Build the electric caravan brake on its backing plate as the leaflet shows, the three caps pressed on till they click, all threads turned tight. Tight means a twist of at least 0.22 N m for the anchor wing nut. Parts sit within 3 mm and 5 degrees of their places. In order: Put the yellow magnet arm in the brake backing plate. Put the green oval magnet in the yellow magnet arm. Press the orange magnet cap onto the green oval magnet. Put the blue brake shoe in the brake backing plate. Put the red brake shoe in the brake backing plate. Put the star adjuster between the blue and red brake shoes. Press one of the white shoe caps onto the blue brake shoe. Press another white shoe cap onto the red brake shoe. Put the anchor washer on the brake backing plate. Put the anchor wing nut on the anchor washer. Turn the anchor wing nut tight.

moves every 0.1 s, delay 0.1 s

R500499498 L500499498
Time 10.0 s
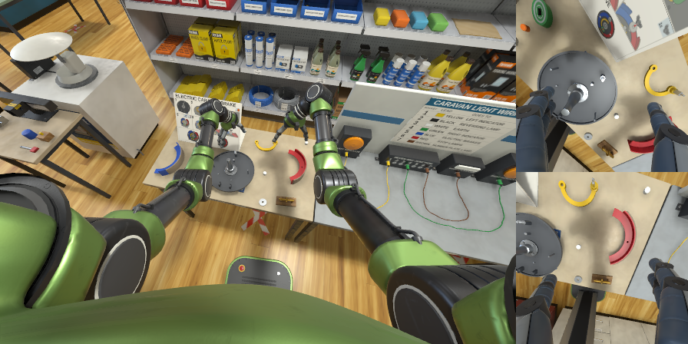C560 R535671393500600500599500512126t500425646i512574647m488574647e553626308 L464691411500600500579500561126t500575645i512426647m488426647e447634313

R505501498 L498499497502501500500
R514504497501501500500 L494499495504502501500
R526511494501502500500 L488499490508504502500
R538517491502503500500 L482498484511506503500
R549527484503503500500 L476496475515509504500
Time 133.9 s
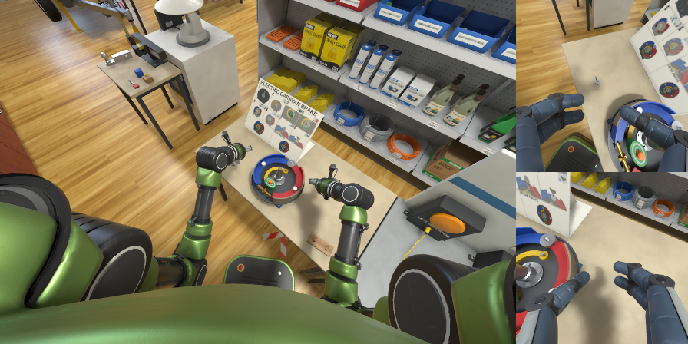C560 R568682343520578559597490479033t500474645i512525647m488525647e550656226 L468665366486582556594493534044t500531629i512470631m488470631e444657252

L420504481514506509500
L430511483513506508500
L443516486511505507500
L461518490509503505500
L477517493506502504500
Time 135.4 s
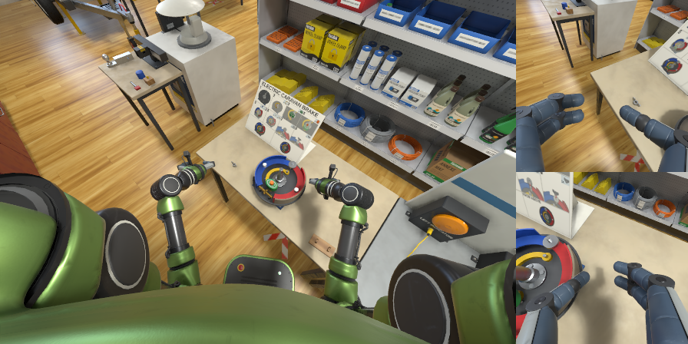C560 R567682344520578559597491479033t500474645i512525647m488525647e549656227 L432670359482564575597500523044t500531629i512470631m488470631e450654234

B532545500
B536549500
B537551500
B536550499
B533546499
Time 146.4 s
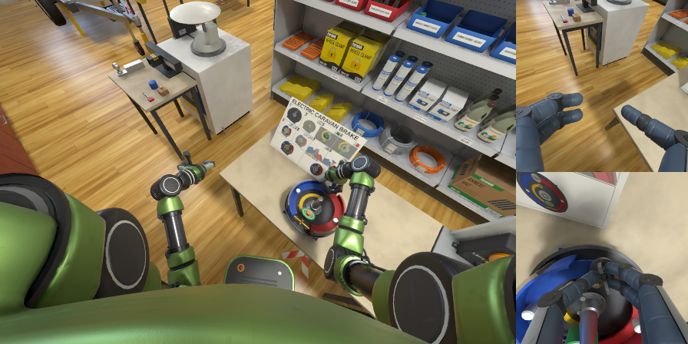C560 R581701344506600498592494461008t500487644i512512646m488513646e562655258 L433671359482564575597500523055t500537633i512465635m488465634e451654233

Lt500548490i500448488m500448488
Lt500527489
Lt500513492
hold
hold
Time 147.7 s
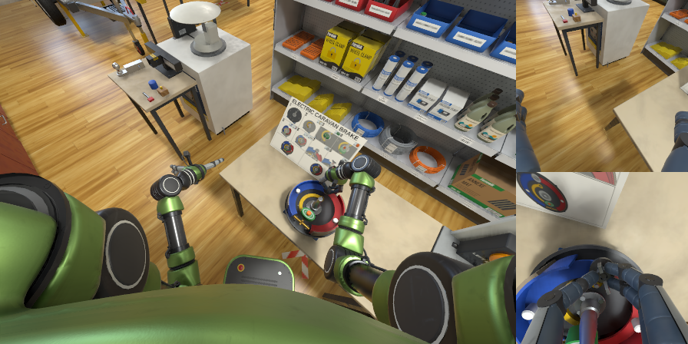C560 R581701343506600498592494461008t500487644i512512646m488513646e562655258 L433671358482564575597500523126t500603627i512398629m488398629e451654232

Rt500511496i500488495m500488495 L506496502500502500500t500499501
R500499499t500503499i500496499m500496499 L515494506500504500500t500496503i500503502m500503502
R500496499t500499500i500501500m500501500 L533492512499507500500t500497502
R501492498500501500500t500498500i500502500m500502500 L551494516499510500500t500496504i500504503m500504503
R501489497499509498500t500497500i500503500m500503500 L568496516498513500500t500500499i500501500m500501500
R501487494498517496500t500496500i500505500m500504500 L579499513498516500500t500501500
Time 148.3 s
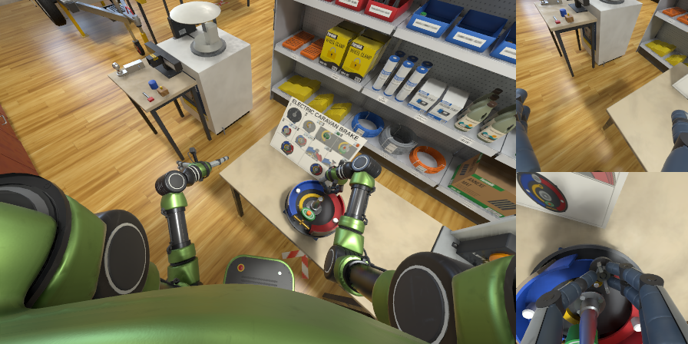C560 R581700343506600498592494461012t500484645i512514647m488514646e562655258 L441670362487565575599500517126t500599630i512401631m488401631e448655235

R500487492497524495500t500487500i500514500m500513500 L585502507498517500500i500499499
R499488492497527495500t500479500i500521500m500521500 L587504501498518500500
R498491491496528495500t500478500i500523500m500523500 L587506495499518500500t500499500m500498499
R498493491495528495500t500485500 L587507489499518500500
R497495491495528495500 L586509483499518500500
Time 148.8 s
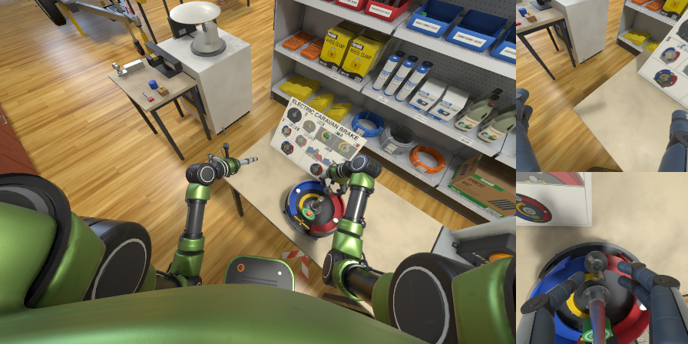C560 R581696341510599492576487437051t500465645i512533647m488533646e560655255 L473670365502567574600501496126t500600630i512402632m488402632e443656242

R497496492494528495500 L586510478499518500500
R496496491494528496500 L584511473499518501500
R495496492494528496500 L582512468499518501500
R494497493493529496500 L580513464499518501500
R494498494492529496500 L578514460499518500500
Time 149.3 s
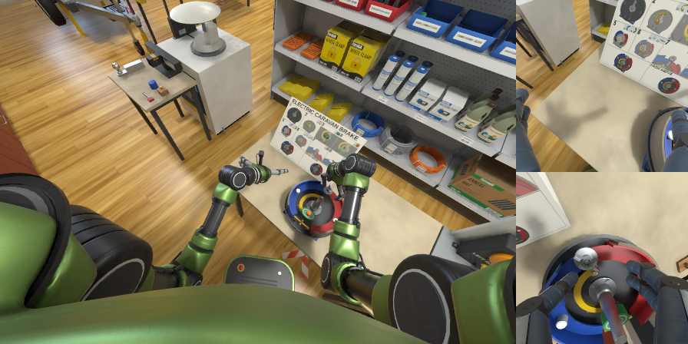C560 R580694337511597479546477414067t500457645i512542647m488542646e558656253 L507674357518568571596503473126t500599629i512402632m488401631e442657247

R493499495491528497500 L575516456499518500500
R492501496491527498500 L573517452499519500500
R494503497494520499500 L570519449499519501500
R496504498 L567521446499519501500
L561523446500518501500
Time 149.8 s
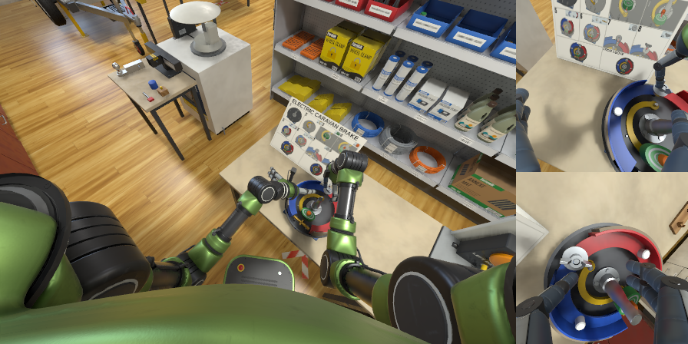C560 R577694335504594466512466407067t500457645i512542647m488542646e558655256 L537681341533569565587504451126t500599629i512402632m488401631e444657252

R499501499 L554524448500516500500
L542526457500514500500
L530527467500511500500
L517525479500508500500
L508521489
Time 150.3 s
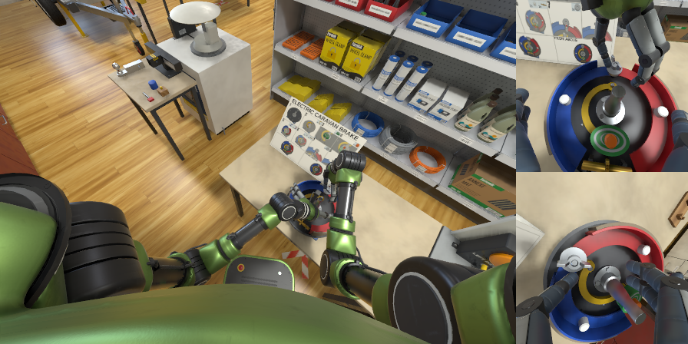C560 R577695335503594465508465407067t500457645i512542647m488542646e558655256 L557690323544569557576505435126t500599629i512402632m488401631e447657255

L502514495
hold
hold
hold
L499500499
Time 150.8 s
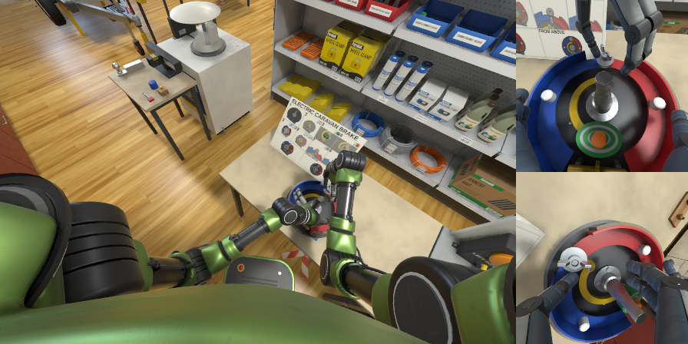C560 R577695335503594465508465407067t500457645i512542647m488542646e558655256 L560696320547569555573505432126t500599629i512402632m488401631e448657255

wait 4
R498499499
hold
hold
hold
R502500504499500499500 L499505499
R506500508 L498512500
R514500510 L498517500
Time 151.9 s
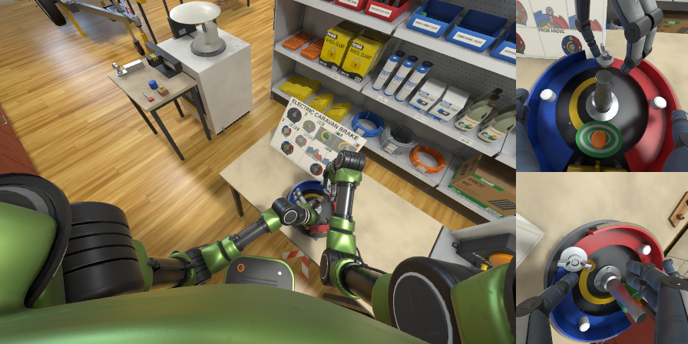C560 R577695336503593464508464407067t500457645i512542647m488542646e558655256 L559697320547569555573505432126t500599629i512402632m488401631e448657255

R520500508 L498518500
R524499501 L499518499
R524499492 L499518499
R519499482 L499516499
R511499475 L499513499
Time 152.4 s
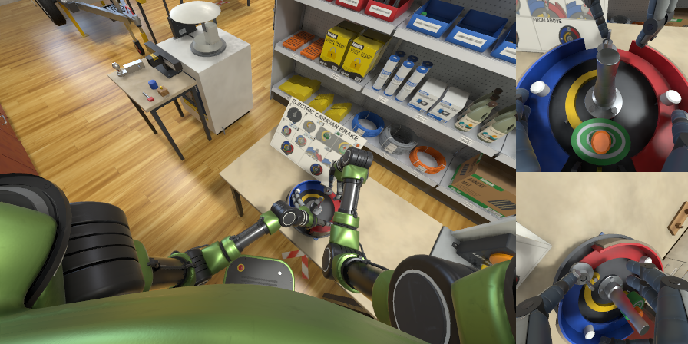C560 R585695337503593464508464407068t500456645i512542647m488542646e560654260 L559704320547569555573505432126t500599629i512402632m488401631e448657255

R499500472 L500511499
R488500475t500503501 L500509499
R479500482 L499509499
R473500492t500504501 L498511499
R474500504 L498511499t500501499
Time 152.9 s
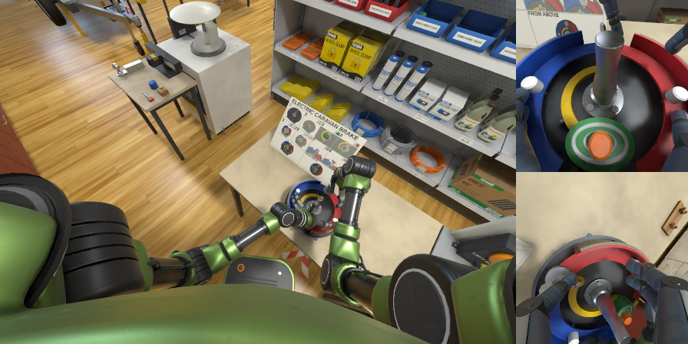C560 R583695329504593464507464407068t500456646i512542647m488542646e558656252 L559707321548569555573504432126t500599629i512402632m488400630e448657255

R477501514t500502500 L498512498500500502500
R487501523 L498513498m500502501
R497501527t500498499 L498514498
R509500525t500496499 L498515498m500503502
R518500519t500495500 L498516498
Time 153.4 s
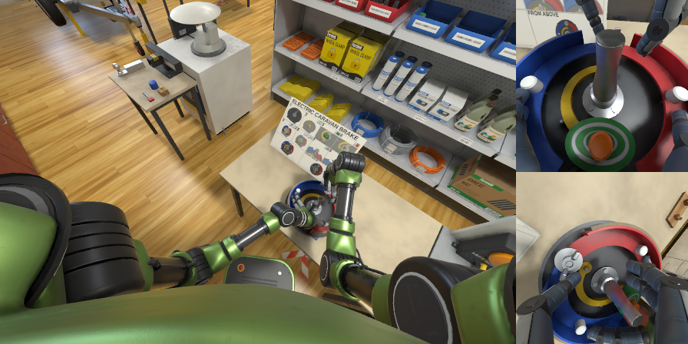C560 R578695335504593464507464407062t500462645i512542647m488542646e558655256 L560707321548569555573504432126t500600629i512402632m488400630e449657256

R524500509t500494500 L498517498m500503502
R527500499t500495500 L498519498
R523500487t500496500 Lm500504502
R517501479 L498520498
R506501474t500501500 L498521498
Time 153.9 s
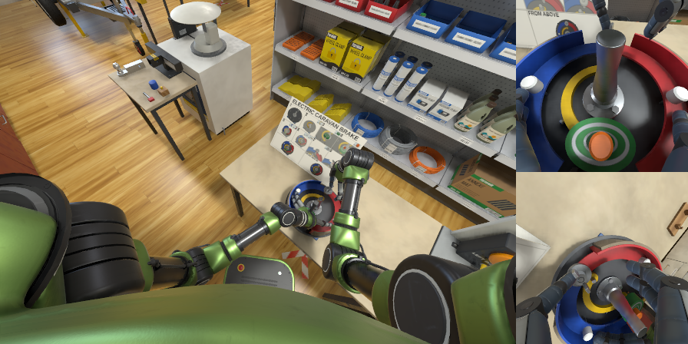C560 R586695337503593464508464407071t500453645i512542647m488542646e561654261 L560707321548569555573504432126t500600629i512402632m488400630e449657256

R496501475t500503500
R485501480t500505500 L498522498m500504503
R477502487t500506500
R473502499t500506500 Lm500505503
R475501510
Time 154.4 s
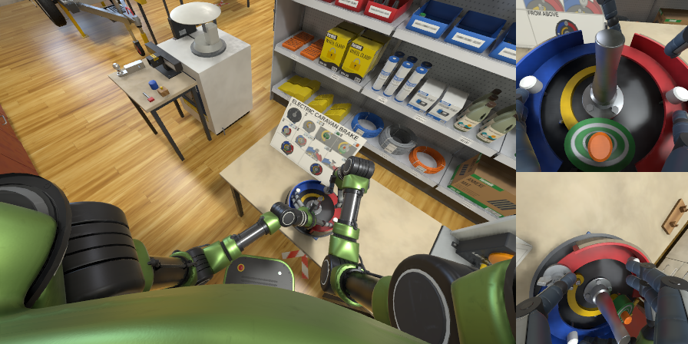C560 R582695330504593465507464407069t500456645i512542647m488542646e558656253 L560707322548569555573504432126t500600629i512402632m488399629e449657257

R483501520 Lm500506504
R492501526 Lm500507504
R505501527t500497501 Lt500499500
R515501523
R523501514t500495501 Lt500499501m500507504
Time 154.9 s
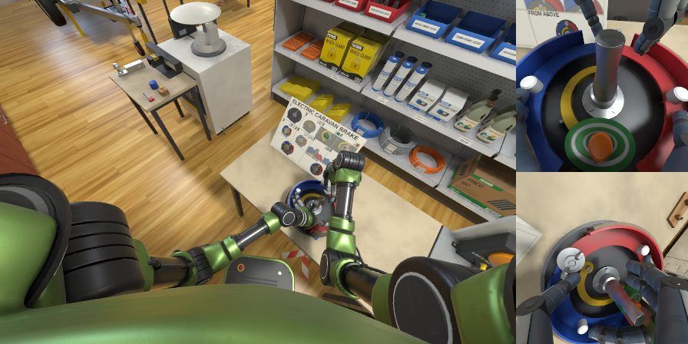C560 R578695337504593464508464407064t500461645i512542647m488542646e559655258 L560707322547569555573504432126t500601629i512402632m488399630e450657257

R527501504
R526501493t500496500 Lm500508505
R521501483
R511501476t500500499 Lt500497502
R501501473
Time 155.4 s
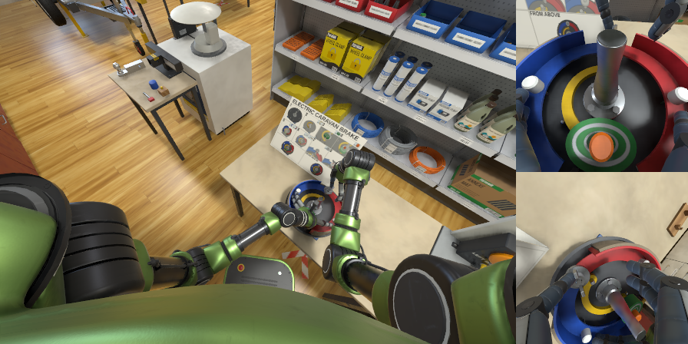C560 R586696336503593464508464407071t500453646i512542647m488542646e561655260 L560707322547569556574505432126t500602628i512402632m488400630e450657256

R489501477t500504499
R480502483t500506500 Lt500497502
R474502494t500507500 Lt500497502m500509505
R474501505t500505500 Lt500497502
R480502516
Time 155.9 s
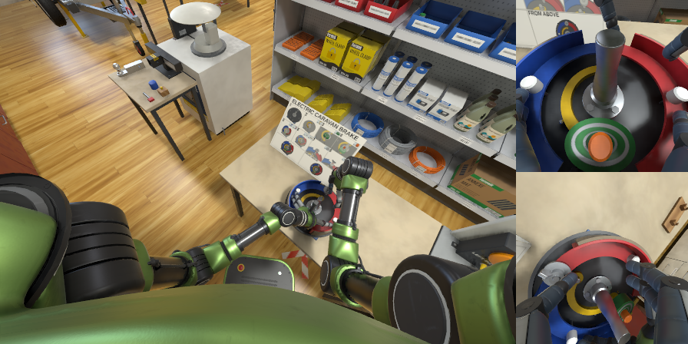C560 R581696330504593465507464407066t500458645i512542647m488542646e558656253 L560707322547569555573504432126t500601628i512402632m488400630e449657257

R488502524
R500502526t500498501 Lt500496503m500510506
R510502524t500497501
R518502516t500495501
R521502508t500494500 Lm500511506
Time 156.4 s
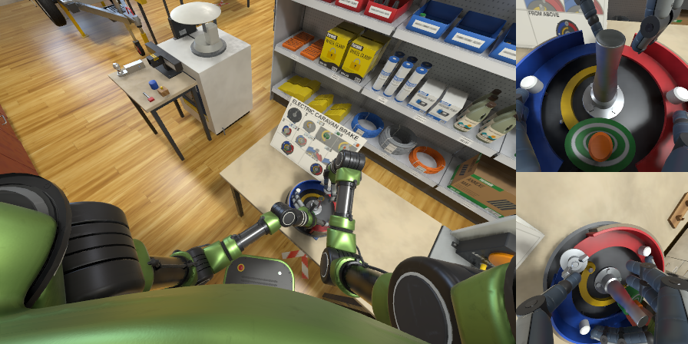C560 R579696337504593464508464407063t500461646i512542647m488542646e559655259 L560707322547569555573504432126t500601628i512402632m488400630e450657257

R520501501
R517501497t500495500
R514501495 Lt500495504
R512502494
Rt500502500 Lt500494504
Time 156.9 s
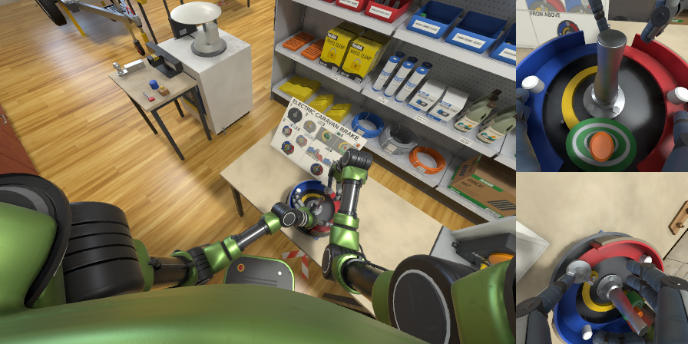C560 R584696338503593464509464407072t500452646i512542647m488542646e561655260 L561707322547568556574505432126t500601628i512402632m488401631e450657257

Rt500505500
Rt500507500 Lt500493505
Rt500508500
Rt500509500
Rt500510500
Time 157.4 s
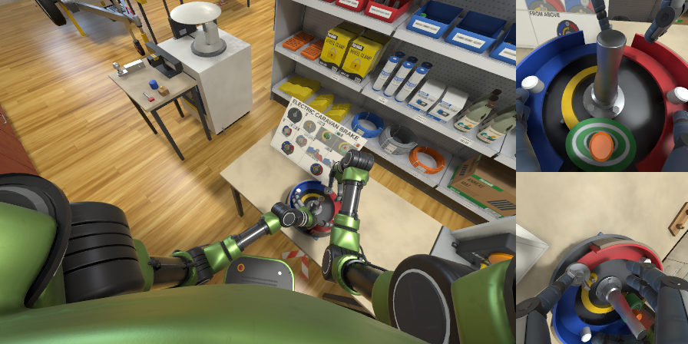C560 R585696337503594465509465407073t500451645i512542647m488542646e561655260 L561707322547569556573504432126t500601628i512402632m488401630e450657257

Rt500511500 Lt500493505m500511506
R505502497t500512500
R507502495t500513500
R508502492t500513500 L499523497t500492505
R508501492t500514500 L499524497
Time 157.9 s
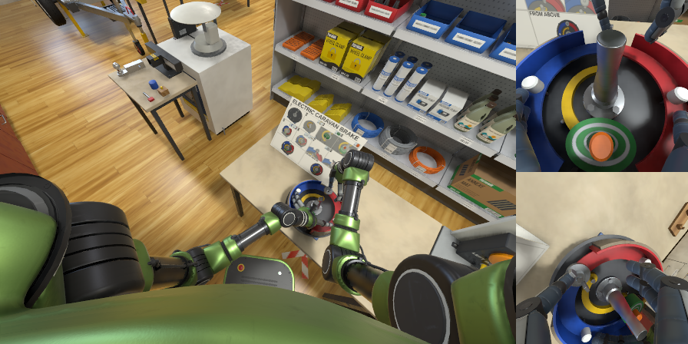C560 R585696337503594465509465407072t500452645i512542647m488542646e561655259 L561707321547569556573504432126t500601628i512402632m488401630e450657256

Rt500515500
R507502494t500516500 L498525498
Rt500518499 Lt500493505
Rt500519499 Lm500512507
Rt500520499
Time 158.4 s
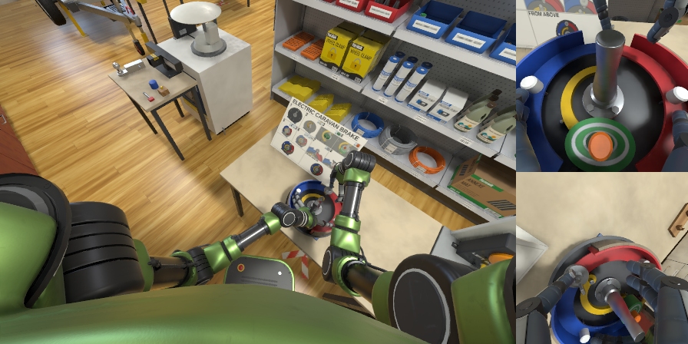C560 R586696336503594465509465407073t500451646i512542647m488542646e561655259 L561707321548569555573504432126t500600629i512402632m488400630e450657256

Rt500521499
Rt500522498
Rt500523498 Lt500492505
Rt500523498 Lm500513507
Rt500523498
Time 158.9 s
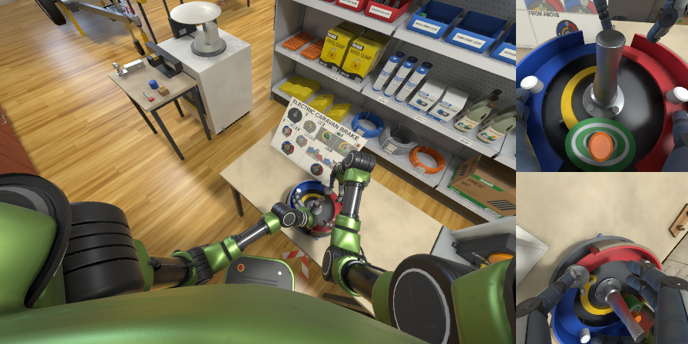C560 R586696336503594465509465407071t500453646i512542647m488542646e561655258 L561707321547569555573504432126t500600629i512402632m488400630e450657256

R505502495t500524497
R504501499t500524497
R502501503t500525497 L498524498
R498500507 L498520498t500492505
R494496508 L498514498m500514508
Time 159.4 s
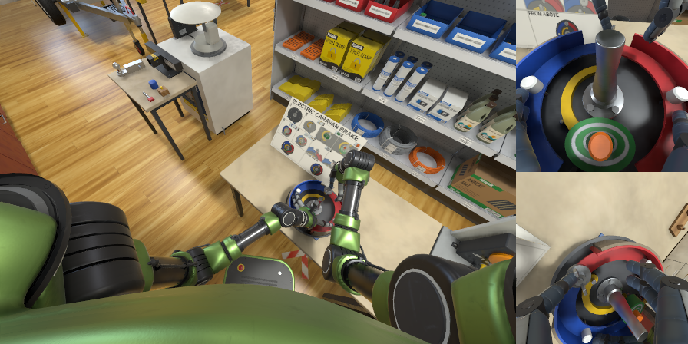C560 R586696337503594465509465407066t500458645i512542647m488542646e561655259 L561707321547569555573504432126t500600629i512402632m488400630e450657256

R493485507t500519497 L498507498
R493471503t500514497 L498500498t500493505
R496458501t500507499 L498493498
R499450499t500490502 L499484499
R505450491t500483503 L499471499t500497502m500507504
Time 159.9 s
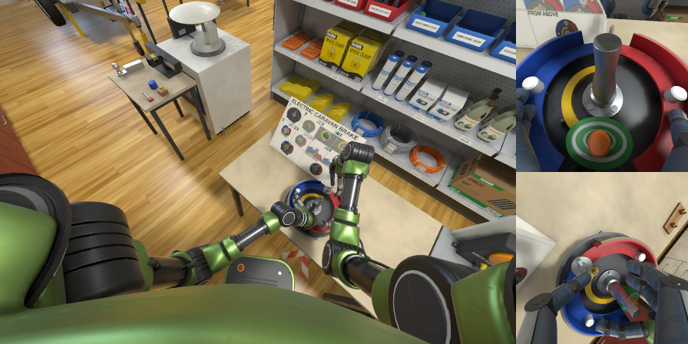C560 R582687340504593464508464407048t500476643i512542647m488542646e560654263 L559706320546570554573505432126t500596632i512402632m488409635e448657256

R512454482t500483502 L500459499t500502499m500498499
R521465471 L499453499t500506496m500490495
R527475464 L498450498m500489494
R531483460 L492451498t500504497
R531487461 L485454496
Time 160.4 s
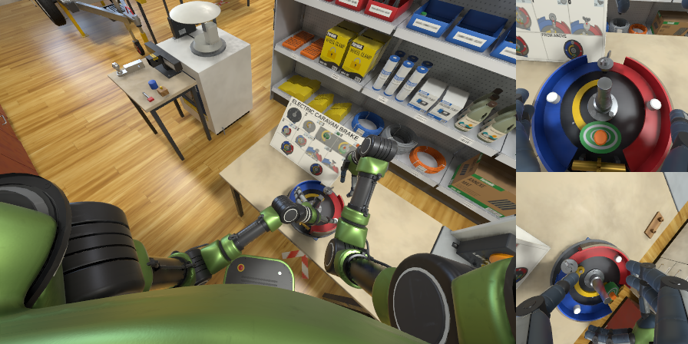C560 R589672331503593465508464407067t500458646i512542647m488542646e562653263 L559690320547570555573505432126t500599630i512402632m488403633e448657255

R526491467 L475462495
R518494475 L468471493m500499499
R510496484 L469480493
L475487494
L485493496
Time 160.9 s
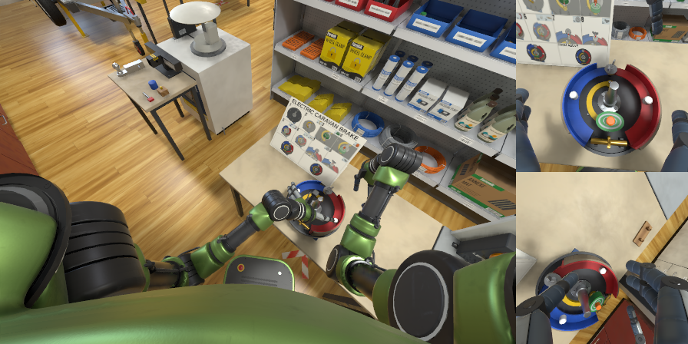C560 R598669321503593464508464407067t500457646i512542647m488542646e563654258 L549677318547570555573505432126t500600629i512402632m488401631e442657252

hold
L497499499500500500500
hold
hold
hold
R499500499
